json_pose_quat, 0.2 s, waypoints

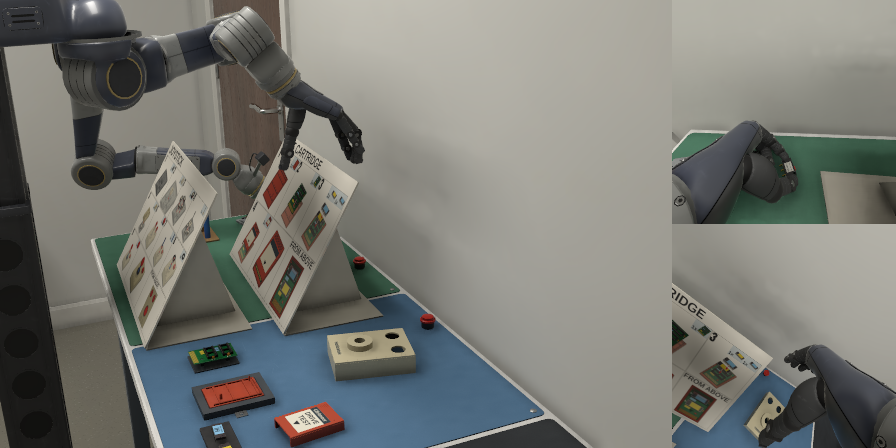R 392 -331 322, 0 0 -100, 100 0 0, 96, tips 15 -12 123, 21 106 124, 4 106 125, -13 107 122, -28 104 102. L 522 162 15, 20 -54 -82, -94 -35 0, 14, tips 15 -25 125, 15 -64 126, 6 -44 70, -10 -40 62, -21 -39 55. Base. Camera -41 -1546 666, 33 88 -34, 93 -37 -4
{"right": {"position": [0.392, -0.331, 0.322], "rotation": [0.000, -0.707, -0.707, 0.001], "gripper": 0.096, "thumb": [0.015, -0.012, 0.123], "index": [0.021, 0.106, 0.124], "middle": [0.004, 0.106, 0.125], "ring": [-0.013, 0.107, 0.122], "little": [-0.028, 0.104, 0.102]}, "left": {"position": [0.522, 0.162, 0.015], "rotation": [0.171, 0.784, -0.544, 0.247], "gripper": 0.014, "thumb": [0.015, -0.025, 0.125], "index": [0.015, -0.064, 0.126], "middle": [0.006, -0.044, 0.070], "ring": [-0.010, -0.040, 0.062], "little": [-0.021, -0.039, 0.055]}, "base": [0.000, 0.000, 0.000]}

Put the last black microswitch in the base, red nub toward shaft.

{"right": {"rotation": [0.000, -0.707, -0.707, 0.002]}, "left": {"position": [0.522, 0.163, 0.020], "gripper": 0.000, "thumb": [0.015, -0.030, 0.124], "index": [0.015, -0.059, 0.125], "middle": [0.006, -0.044, 0.068], "ring": [-0.010, -0.041, 0.062], "little": [-0.020, -0.039, 0.055]}}
